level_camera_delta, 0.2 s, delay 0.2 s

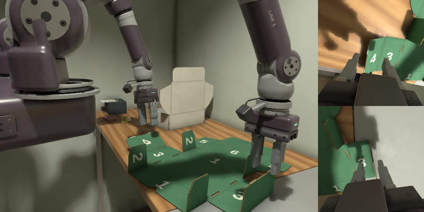R 246 232 475, -1 100 1, 64 1 -77, 34. L -37 230 821, 11 98 -15, 62 -19 -76, 59. Base. Camera 323, 0 20 98, 100 -1 0

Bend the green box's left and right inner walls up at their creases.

R503552496499499498466 L509540484491499492491
